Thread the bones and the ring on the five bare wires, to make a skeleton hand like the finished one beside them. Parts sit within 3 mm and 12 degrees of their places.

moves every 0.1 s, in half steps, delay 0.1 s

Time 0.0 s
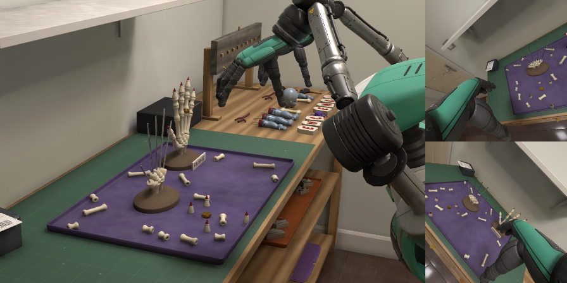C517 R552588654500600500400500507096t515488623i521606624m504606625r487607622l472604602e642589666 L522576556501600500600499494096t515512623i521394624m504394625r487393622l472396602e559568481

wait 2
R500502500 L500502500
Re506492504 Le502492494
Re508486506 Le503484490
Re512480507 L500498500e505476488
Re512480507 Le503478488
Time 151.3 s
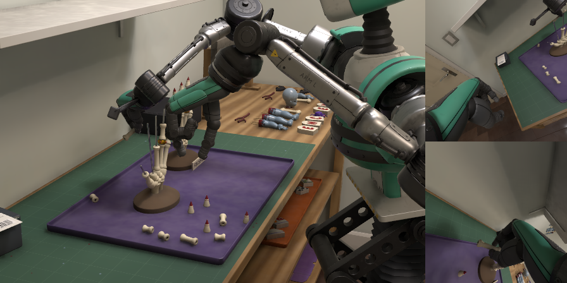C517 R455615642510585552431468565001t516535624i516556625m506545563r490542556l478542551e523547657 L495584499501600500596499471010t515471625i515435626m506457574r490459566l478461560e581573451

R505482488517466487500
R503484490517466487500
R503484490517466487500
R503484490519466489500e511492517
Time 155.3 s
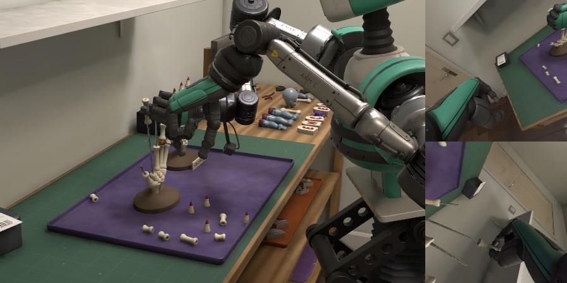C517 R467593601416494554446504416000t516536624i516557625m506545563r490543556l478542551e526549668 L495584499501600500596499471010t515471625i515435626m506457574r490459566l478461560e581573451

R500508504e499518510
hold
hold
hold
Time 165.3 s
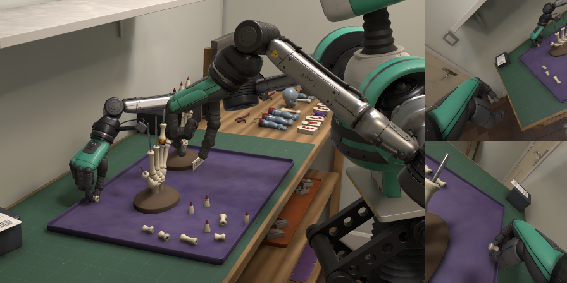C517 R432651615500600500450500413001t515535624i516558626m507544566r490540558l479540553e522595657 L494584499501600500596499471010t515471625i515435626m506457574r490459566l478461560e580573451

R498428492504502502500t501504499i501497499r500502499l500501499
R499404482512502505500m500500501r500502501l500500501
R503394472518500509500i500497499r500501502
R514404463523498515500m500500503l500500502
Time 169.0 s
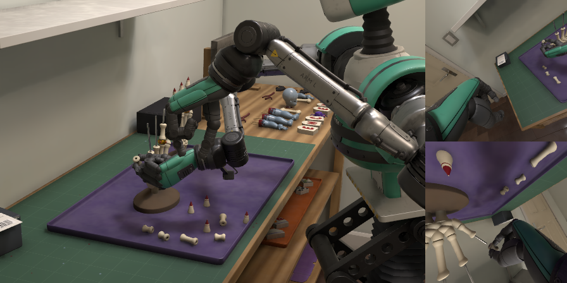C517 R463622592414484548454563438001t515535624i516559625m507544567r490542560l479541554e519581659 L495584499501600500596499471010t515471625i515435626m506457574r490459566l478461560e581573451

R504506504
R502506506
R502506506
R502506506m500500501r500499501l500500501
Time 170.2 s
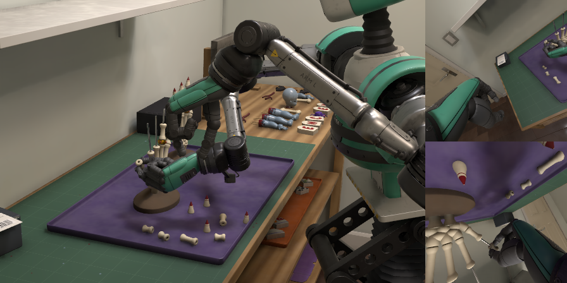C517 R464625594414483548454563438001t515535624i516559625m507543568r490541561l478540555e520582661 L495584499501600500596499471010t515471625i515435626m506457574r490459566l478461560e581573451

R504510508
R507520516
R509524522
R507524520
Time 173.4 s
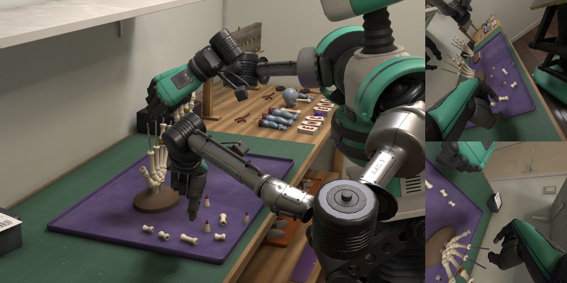C517 R475595600463575554426512434011t515529624i515565625m506544574r490540566l479539560e523584668 L495634548497600501481501402013t515473625i515434626m506456574r490459566l478461560e549600471

R512478531467518486500 L495536550498540496500
R510480534465518486500 L493538550498540496500
R510482536467518484500 L490540545498536498500
R508482538467518484500e524502535 L490540539498532498500
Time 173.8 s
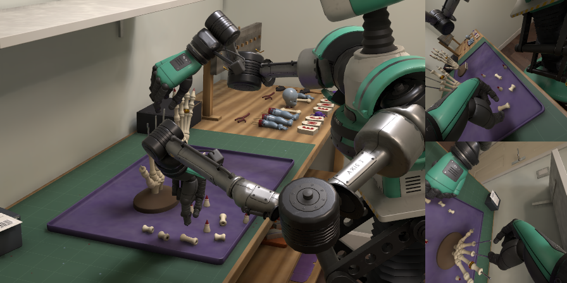C517 R478591606478590538419505442011t515529624i515565625m506544574r490540566l479539560e528586674 L494642558501600500454500411013t515473625i515434626m506456574r490459566l478461560e539604484

R506482536467520486500 L493536524500524500500
R506482538467520486500 L497532512500514500500
R506482538467518486500 L498518502
R506482542467518486500
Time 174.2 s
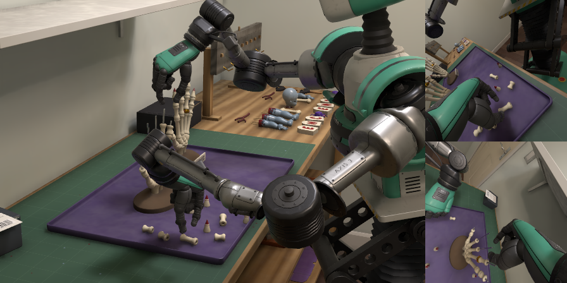C517 R479589612490597520413501451011t515529624i515565625m506544574r490540566l479539560e532586679 L493648561501600499444500417013t515473625i515434626m506456574r490459566l478461560e537605489

R507480558469518488500
R510478578475516489500 L502498500
R517482597486510493500
R524488607
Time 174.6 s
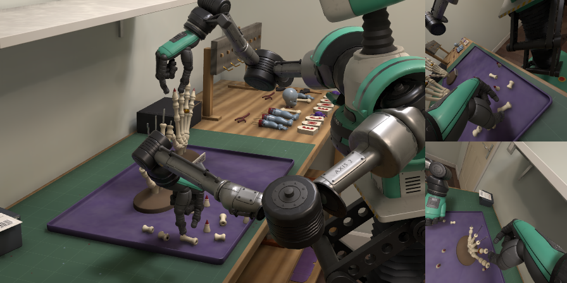C517 R482584627500600500408500462011t515529624i515565625m506544574r490540566l479539560e544587691 L493648561501600500444500417013t515473625i515434626m506456574r490459566l478461560e537606489

R530492607
R529492599
R522492573
R514494547e553468523
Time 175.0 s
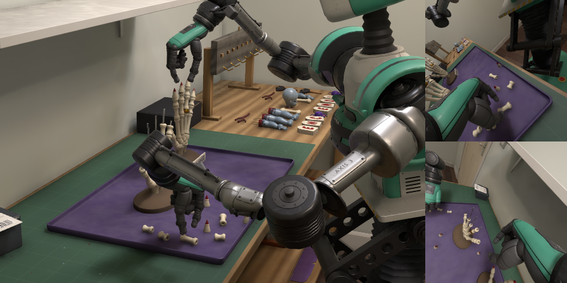C517 R487583646500600500408500462011t515529624i515565625m506544574r490540566l479539560e562582702 L493648561501600500444500417013t515473625i515434626m506456574r490459566l478461560e537606489

R507496522
hold
hold
hold
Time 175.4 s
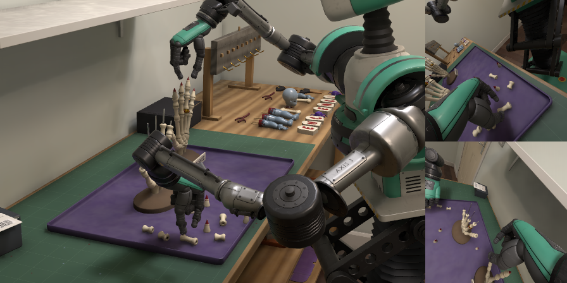C517 R488582649500600500408500462011t515529624i515565625m506544574r490540566l479539560e566579703 L493648561501600500444500417013t515473625i515434626m506456574r490459566l478461560e537605489

R500500500 L500502500
L498514502
L498526502
L498530502
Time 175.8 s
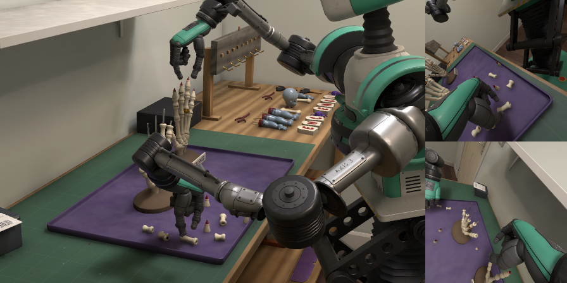C517 R488583649500600500408500462011t515529624i515565625m506544574r490540566l479539560e566579703 L493651562501600500444500417013t515473625i515434626m506456574r490459566l478461560e537606490

L498526500
L500518500502500502500
L502512500
L500506500
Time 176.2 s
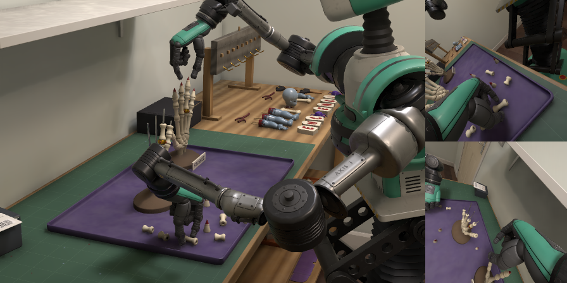C517 R488583649500600500408500462011t515529624i515565625m506544574r490540566l479539560e566579703 L492655562500600501444501417013t515473625i515434626m506456574r490459566l478461560e538608491

L500506498i499499500
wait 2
L500504498t500494500i500506500
hold
L500502500i501507500
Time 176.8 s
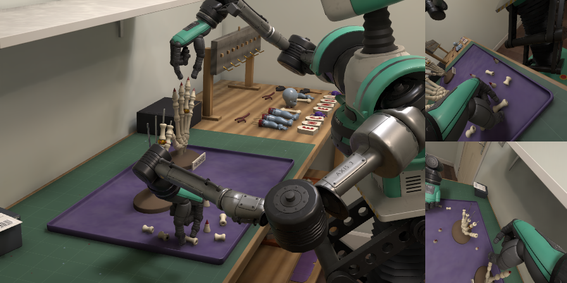C517 R488583649500600500408500462011t515529624i515565625m506544574r490540566l479539560e566579703 L492655562500600501444501417010t515471625i515435626m506456574r490459566l478461560e538608491

Lt500495500i501508499
Lt500495500i501508499
Lt500495500i501507500
L500502498t500498499i500503499
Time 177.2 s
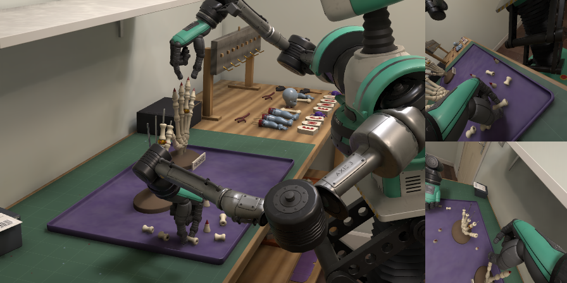C517 R488583649500600500408500462011t515529624i515565625m506544574r490540566l479539560e566579703 L492655562500600501444501417001t515465625i516442626m506456574r490459566l478461560e538608491

Lt500494497i501506497m500500498r500500499l500500499
L500502498t501491497i502509496m500500497r500500497l501500497
Lt501491497m500500497
Lm500500497r500500497l501499497
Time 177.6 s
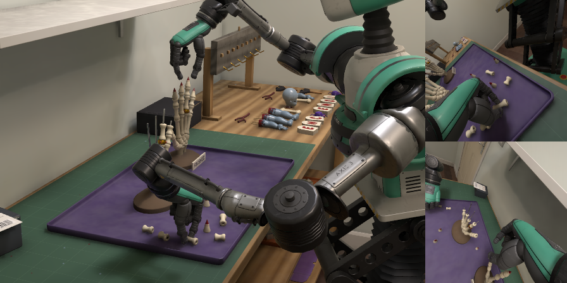C517 R488583649500600500408500462011t515529624i515565625m506544574r490540566l479539560e566579703 L492655562500600501444501417000t515465624i516443625m506456572r490460564l479461558e538608491

Lm500500497r500500497l501499497
Lm500500497
Lm500500497r500500497l500500498
hold
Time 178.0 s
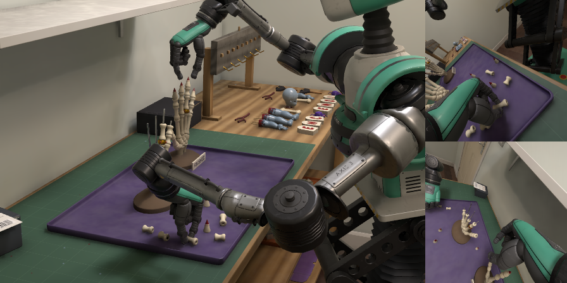C517 R488583649500600500408500462011t515529624i515565625m506544574r490540566l479539560e566579703 L492655562500600500444501417000t515465624i517444625m507456568r490460560l479460554e538608490

R500498504 L500496500i501507498m500500497r500499497l500500498
R503496512500500502500 L500486500
R505492524500506504500 L500470506500498502500m500500497r500499498l500499498
R508488532500512508500 L503454516502496508500
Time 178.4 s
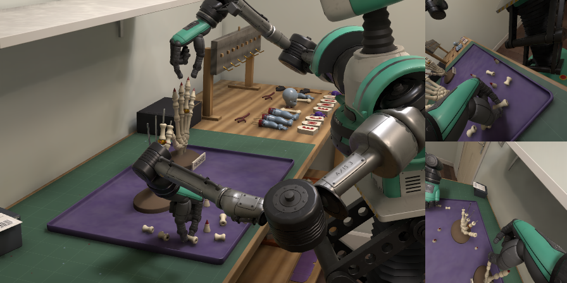C517 R488582651499600500407499463011t515529624i515565625m506544574r490540566l479539560e569577705 L492652562500600500445500417000t515465624i517443625m507456565r490459558l479460552e537607490

R508486534501522510500 L507444524507494516500
R506490534503530512500 L514442531511490525500t502491498m500499498r500499499l500499499
R500496532503536512500 L520442535514486531500
R496504534501538512500 L524440537514484533500
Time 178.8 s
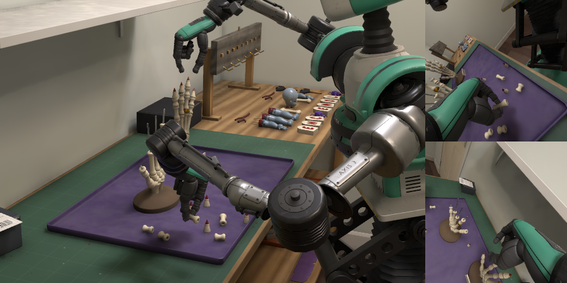C517 R489580659492600503402492482011t515529624i515565625m506544574r490540566l479539560e583561706 L494641568484599506451497413000t515464624i517443625m507455563r490458556l478459551e540606486

R492508536501540510500 L518436543510482536500
R494510536500540508500 L507434558508478536500
R496510532502540506500 L494434568508478534500
R500506532503540510500 L484436577508478534500
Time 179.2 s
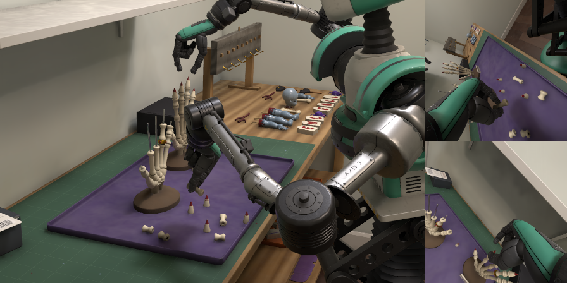C517 R487582666487599506401486510011t515529624i515565625m506544574r490540566l479539560e588555705 L494627579459591507465492407000t516464624i517443626m507455562r490458556l478458551e539605485

R502504530505538514500 L480440573506478534500
R503502528507536518500 L479446565508478534500
R503502522507536520500 L483454553510480536500
R501502520505536518500 L486464539512482535500
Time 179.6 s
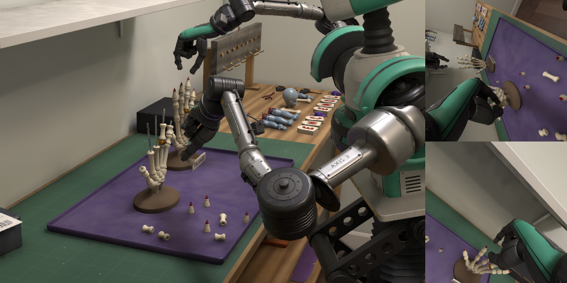C517 R487583672479597513408476532011t515529624i515565625m506544574r490540566l479539560e591552704 L490617592441580504480490402000t516464624i517443626m507455562r490458556l478458551e534603492

R501500512505536516500 L489470527514482535500
R500502504505536514500 L491476516516484535500
R500500500503534514500 L493476512516486537500
R500502500503530512500e458518502 L493480510516488537500
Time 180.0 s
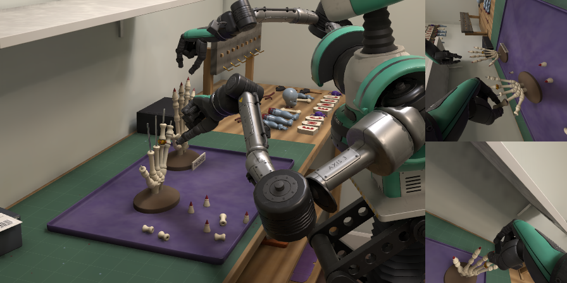C517 R487583674472593523424464555011t515529624i515565625m506544574r490540566l479539560e583557706 L487610597420560503495498400000t516464624i517443626m507455562r490458556l478458551e535607495

R502500502502522508500 L491476511516490537500
R502500500502514504500 L487474511516494537500
R502498498500508502500 L481470513518502537500
L473472515518510535500
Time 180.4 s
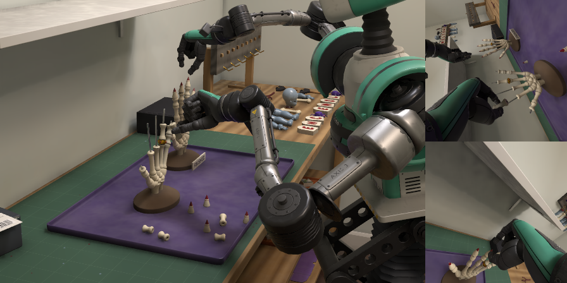C517 R487583674471592527433460563011t515529624i515565625m506544574r490540566l479539560e580553704 L483603600407537505498509400000t516464624i517443626m507455562r490458556l478458551e538613496

L465472514516514535500
L456470508516512535500
L452472500516506531500
L452476494515500525500
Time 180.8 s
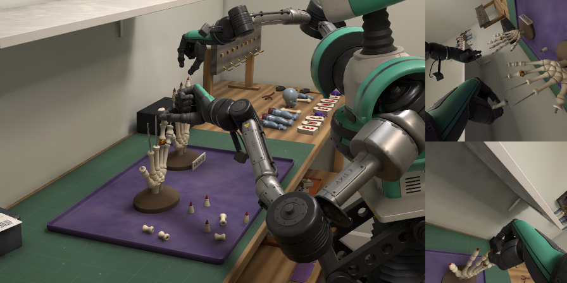C517 R487583674471592527433461563011t515529624i515565625m506544574r490540566l479539560e580553704 L475597602402514515487518402000t516464624i517443626m507455562r490458556l478458551e541616494

L460488496511498519500
L470502500505498512500
L482508503502498506500
hold
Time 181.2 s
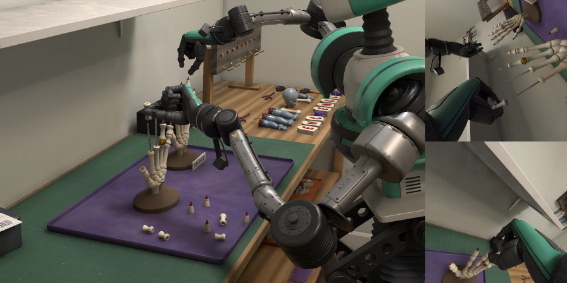C517 R487583674471592527433461563011t515529624i515565625m506544574r490540566l479539560e580553704 L468596602401504514487522403000t516464624i517443626m507455562r490458556l478458551e543619497

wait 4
L502500500
hold
hold
L500500498
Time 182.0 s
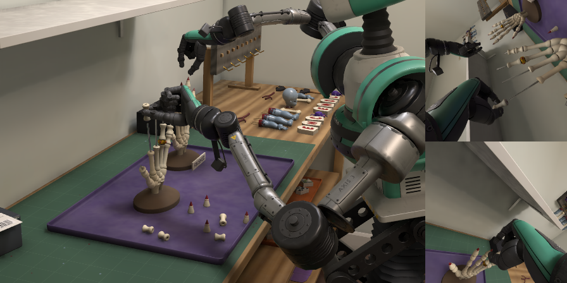C517 R487583674471592527433461563011t515529624i515565625m506544574r490540566l479539560e580553704 L468596602401503514487522403000t516464624i517443626m507455562r490458556l478458551e543620497

hold
L500500500
L500502502502500500500
L500506502506500500500
L500508502
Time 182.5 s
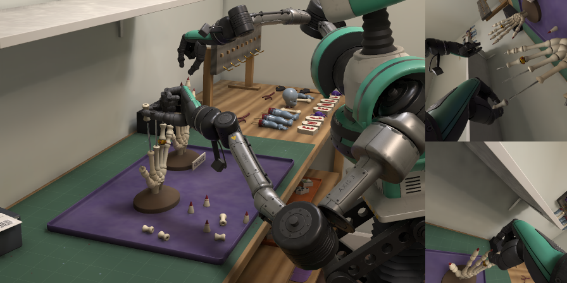C517 R487583674471592527433461563011t515529624i515565625m506544574r490540566l479539560e580553704 L468596602401504514487523403000t516464624i517443626m507455562r490458556l478458551e544621498

L500508502
L500510502500498502500
L500512502
L502512502
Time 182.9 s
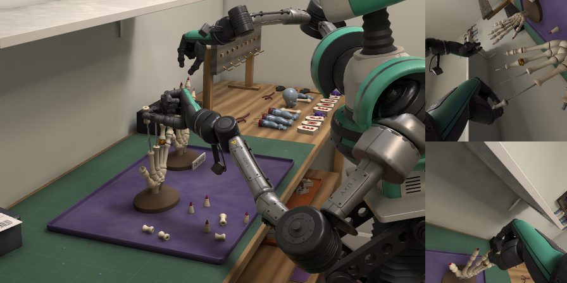C517 R487583674471592527433461563011t515529624i515565625m506544574r490540566l479539560e580553704 L468598602401503514488524404000t516464624i517443626m507455562r490458556l478458551e546624499

L502510502
hold
hold
hold
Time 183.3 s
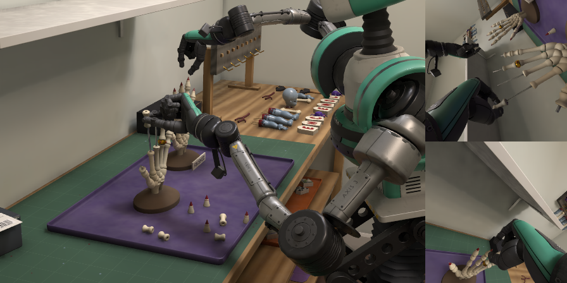C517 R487583674471592527433461563011t515529624i515565625m506544574r490540566l479539560e580553704 L468600603401502513488524404000t516464624i517443626m507455562r490458556l478458551e547625500

L502528506
L505556510
L505568514
L503562512
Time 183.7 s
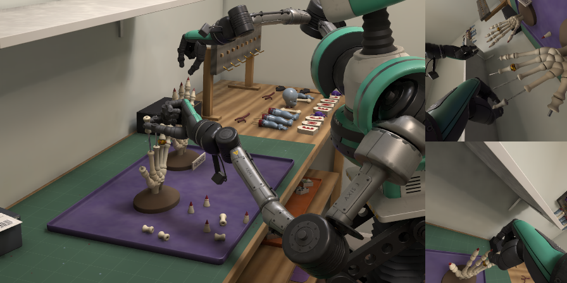C517 R487583674471592527433461563011t515529624i515565625m506544574r490540566l479539560e580553704 L469607604401503514487524404000t516464624i517443626m507455562r490458556l478458551e552630503

L502548508
L502534506
L500516502
L500506500
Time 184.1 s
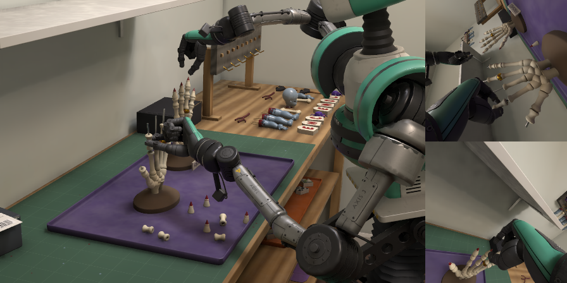C517 R487583674471592527433461563011t515529624i515565625m506544574r490540566l479539560e580553704 L470616606401502514487524404000t516464624i517443626m507455562r490458556l478458551e558634506

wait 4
L498498498
L496498498
hold
hold
hold
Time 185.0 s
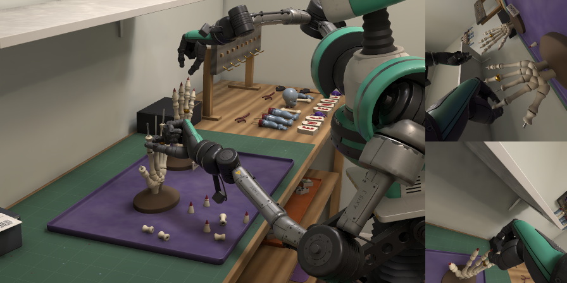C517 R487583674471592527433461563011t515529624i515565625m506544574r490540566l479539560e580553704 L469616606401502514487524404000t516464624i517443626m507455562r490458556l478458551e557634506

Lt500496499i500504499
Lt500501500i500501500
Li500499500
Lt500502500i500499500
Lt500502500i500498500
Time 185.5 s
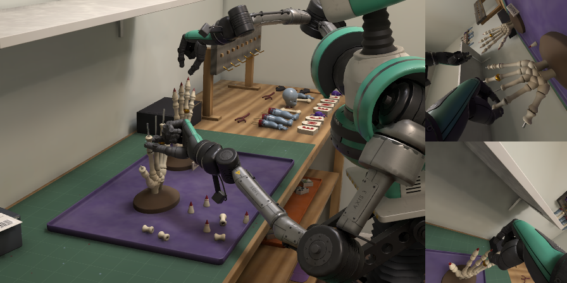C517 R487583674471592527433461563011t515529624i515565625m506544574r490540566l479539560e580553704 L469616606401502513488524404002t516465625i516441626m507455562r490458556l478458551e557634506

Lt500503500i500497500
Lt500505500i499494499m500501504r500500503l500501503
Lr500501504
Lm500501508r500503505l501502506
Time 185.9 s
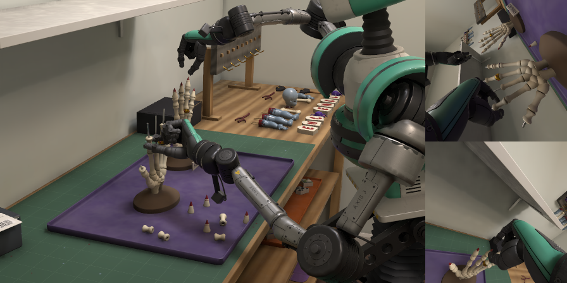C517 R487583674471592527433461563011t515529624i515565625m506544574r490540566l479539560e580553704 L469616606401502513488524404009t516470625i516436625m507456565r490458559l478459553e557634506

Lm500500505r500501505
L506498500r500501504l500500503
L514494497i500501500m500500502r500499503l500500502
L524488495496502496500m500500502r500500502l500500502
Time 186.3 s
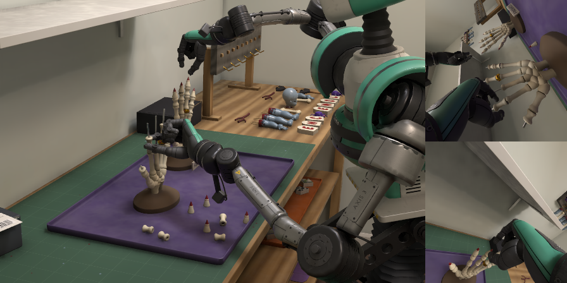C517 R487583674471592527433461563011t515529624i515565625m506544574r490540566l479539560e580553704 L470616606401502514487524404010t516471624i515435625m507456571r490460564l478460558e558634506

L532482492489504491500r500500502
L532486490481506485500m499500502e441434441
L525498489473506479500t499500500m499500502
L519508487469508478500
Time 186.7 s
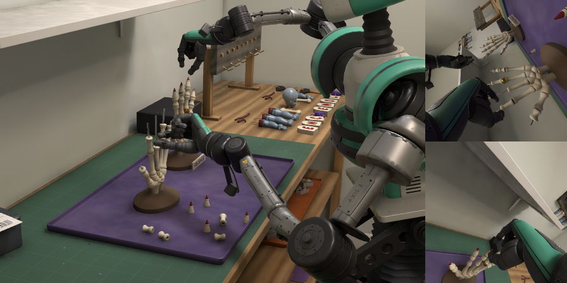C517 R487583674471592527433461563011t515529624i515565625m506544574r490540566l479539560e580553704 L476614604402514516486514402010t515471624i516435625m506457573r490460566l478461559e548623495

L517516487469512476500m500500501
L517520487469514476500
L517518489469514476500
L518518491469514476500
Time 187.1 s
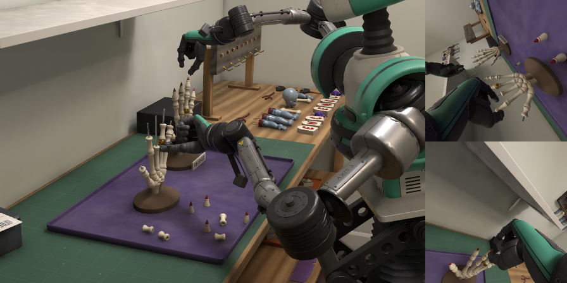C517 R487583674471592527433461563011t515529624i515565625m506544574r490540566l479539560e580553704 L480619601407533519478495402010t515471624i516435625m506457574r490460566l478461559e538606488

L520518491469516476500
L522518491471518475500
L522516493471520475500
L524516495471522475500
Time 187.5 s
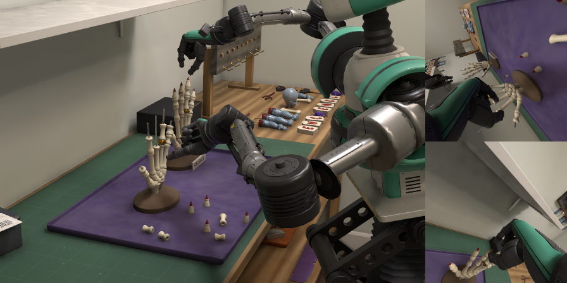C517 R487583674471592527433461563011t515529624i515565625m506544574r490540566l479539560e580553704 L484623599417551520465479409010t515471624i516435625m506457574r490460566l478461559e532592487

L528516497473522475500
L530520498473520475500
L530522498473520475500
L528522501473522477500
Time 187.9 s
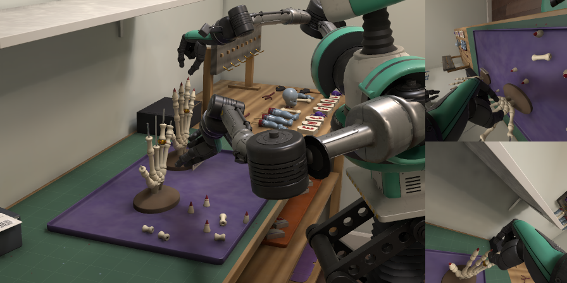C517 R487583674471592527433461563011t515529624i515565625m506544574r490540566l479539560e580553704 L490628599430568520448470420010t515471624i516435625m506457574r490460566l478461559e528583491

L528524501473522479500
L528524501471524481500
L526524499471524481500
L524522495475526481500
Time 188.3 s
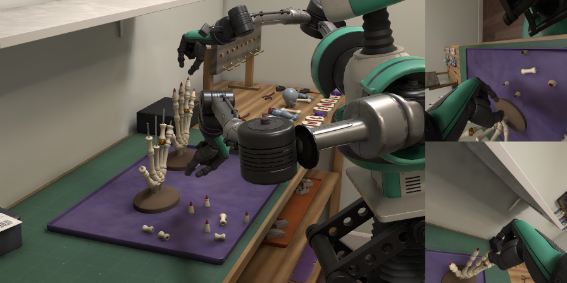C517 R487583674471592527433461563011t515529624i515565625m506544574r490540566l479539560e580553704 L496632599441579517433464435010t515471624i516435625m506457574r490460566l478461559e525581496

L523520489479528479500
L523518483481530479500
L523516479481528477500
L523514477481528477500
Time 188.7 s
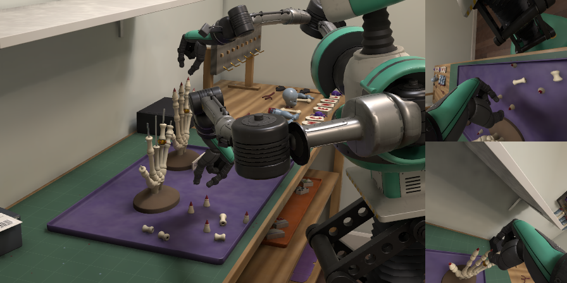C517 R487583674471592527433461563011t515529624i515565625m506544574r490540566l479539560e580553704 L502637595459590515415468458010t515471624i516435625m506457574r490460566l478461559e523582503

L523514477481526475500
L523514477481526475500
L523514479481526475500
L521516481483526475500
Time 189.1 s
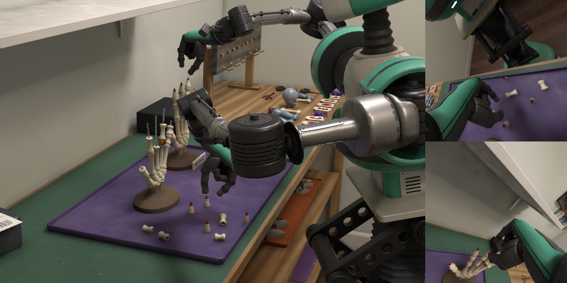C517 R487583674471592527433461563011t515529624i515565625m506544574r490540566l479539560e580553704 L507640591478597509404480479010t515471624i516435625m506457574r490460566l478461559e521583508

L519518485485526475500
L517520489487524475500
L514522493489520479500
L510522495491514484500e500508530
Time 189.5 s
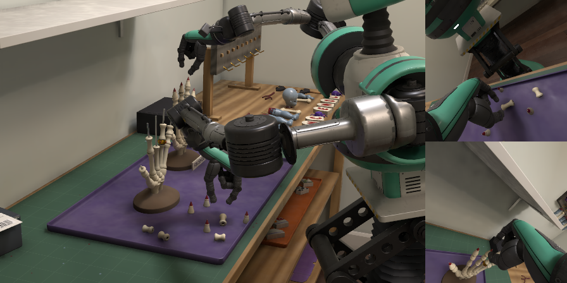C517 R487583674471592527433461563011t515529624i515565625m506544574r490540566l479539560e580553704 L511645588496600502400496497010t515471624i516435625m506457574r490460566l478461559e521586516

L504520498495510490500e499504522
L500516498498506494500
hold
hold
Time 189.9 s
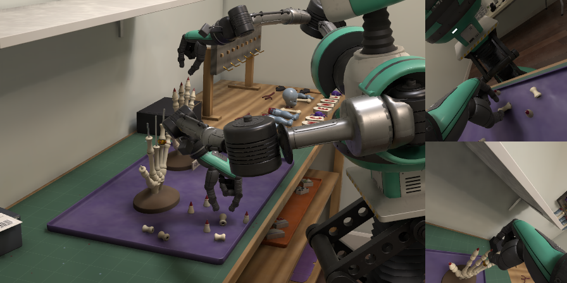C517 R487583674471592527433461563011t515529624i515565625m506544574r490540566l479539560e580553704 L512648587502600500400502502010t515471624i516435625m506457574r490460566l478461559e521587519

hold
L502506500t500502500i499498500
L500520502500500502500
L500530502
L500528502
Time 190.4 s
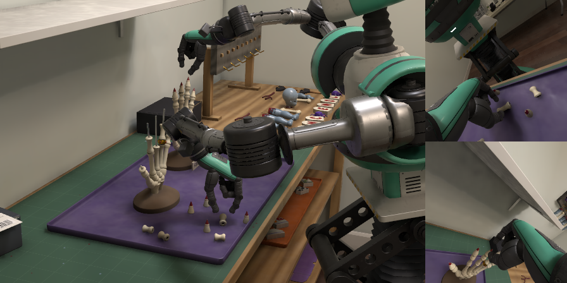C517 R487583674471592527433461563011t515529624i515565625m506544574r490540566l479539560e580553704 L512651588501600500400501502012t515472624i515434625m506457574r490460566l478461559e521589520

L500520500
L500514500
L502508500
L502504500
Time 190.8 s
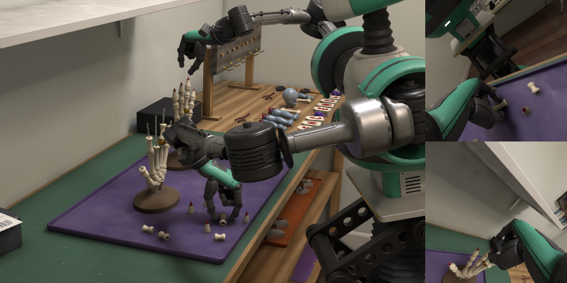C517 R487583674471592527433461563011t515529624i515565625m506544574r490540566l479539560e580553704 L512655588501600500400501502013t515473624i515434625m506457574r490460566l478461559e522590520

L500504500
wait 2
Lt500496500i500502500
L500502500t500494500i500504500
hold
Lt500494500i500505500
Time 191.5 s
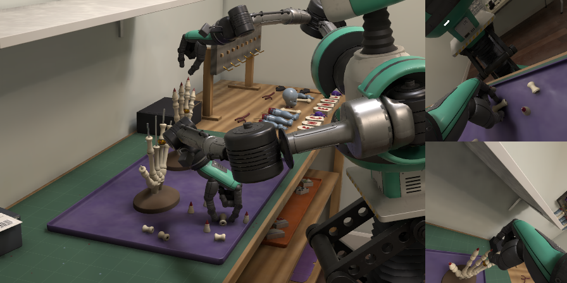C517 R487583674471592527433461563011t515529624i515565625m506544574r490540566l479539560e580553704 L512655588501600500400501502009t515470625i515435625m506457574r490460566l478461559e521590520

Lt500494500i500505500
hold
L502502500t500493499i500505500
L502500500t500493499i500505500
